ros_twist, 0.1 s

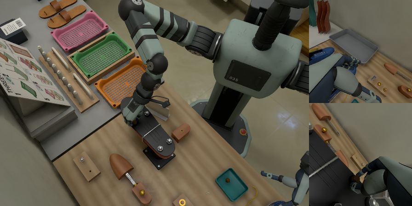R 441 -321 186, 0 -2 -100, 93 -37 1, 7, tips 13 25 104, 13 53 105, 6 37 62, -8 34 55. L 530 156 355, 24 -75 -61, -78 -52 33, 81, tips 13 10 103, 18 -89 104, 3 -89 105, -11 -90 102. Base. Camera 775 -75 1093, -43 -21 -88, -43 90 0

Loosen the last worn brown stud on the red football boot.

right_twist: {linear: {x: -0.004, y: -0.005, z: 0.000}, angular: {x: 0.00, y: 0.00, z: 0.00}}
right_gripper: {position: 0.005}
right_thumb: {thumb_x: -0.001, thumb_y: -0.014, thumb_z: 0.001}
right_index: {index_x: -0.008, index_y: 0.029, index_z: 0.001}
right_middle: {middle_x: 0.000, middle_y: 0.000, middle_z: 0.000}
right_ring: {ring_x: 0.000, ring_y: 0.000, ring_z: 0.000}
left_twist: {linear: {x: -0.004, y: -0.004, z: 0.003}, angular: {x: 0.00, y: 0.00, z: 0.00}}
left_gripper: {position: 0.081}
left_thumb: {thumb_x: 0.000, thumb_y: 0.000, thumb_z: 0.000}
left_index: {index_x: 0.000, index_y: 0.000, index_z: 0.000}
left_middle: {middle_x: 0.000, middle_y: 0.000, middle_z: 0.000}
left_ring: {ring_x: 0.000, ring_y: 0.000, ring_z: 0.000}
cmd_vel: {linear: {x: 0.000, y: 0.000}, angular: {z: 0.00}}
